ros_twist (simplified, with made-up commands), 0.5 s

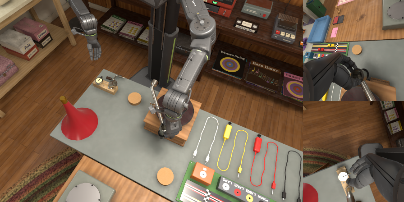R 472 -57 172, 55 50 -67, -50 -45 -74, 19, tips 12 23 105, 18 55 106, 3 55 105, -10 55 102, -23 57 92. L 552 538 235, -19 -41 -89, -45 -77 45, 25, tips 11 -20 104, 20 -57 104, 4 -57 104, -9 -37 47, -18 -35 43. Base. Camera 850 692 989, -41 -32 -85, -66 75 3

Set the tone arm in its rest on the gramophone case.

right_twist: {linear: {x: 0.000, y: 0.000, z: 0.000}, angular: {x: 0.00, y: 0.00, z: 0.00}}
right_gripper: {position: 0.019}
right_thumb: {thumb_x: 0.000, thumb_y: 0.000, thumb_z: 0.000}
right_index: {index_x: 0.000, index_y: 0.000, index_z: 0.000}
right_middle: {middle_x: 0.000, middle_y: 0.000, middle_z: 0.000}
right_ring: {ring_x: 0.000, ring_y: 0.000, ring_z: 0.000}
right_little: {little_x: 0.000, little_y: 0.000, little_z: 0.000}
left_twist: {linear: {x: -0.006, y: -0.006, z: -0.010}, angular: {x: 0.27, y: -0.16, z: 0.01}}
left_gripper: {position: 0.010}
left_thumb: {thumb_x: 0.000, thumb_y: 0.000, thumb_z: 0.000}
left_index: {index_x: 0.000, index_y: 0.000, index_z: 0.000}
left_middle: {middle_x: 0.000, middle_y: 0.000, middle_z: 0.000}
left_ring: {ring_x: 0.000, ring_y: 0.000, ring_z: 0.000}
left_little: {little_x: 0.000, little_y: 0.000, little_z: 0.000}
cmd_vel: {linear: {x: 0.000, y: 0.000}, angular: {z: 0.000}}
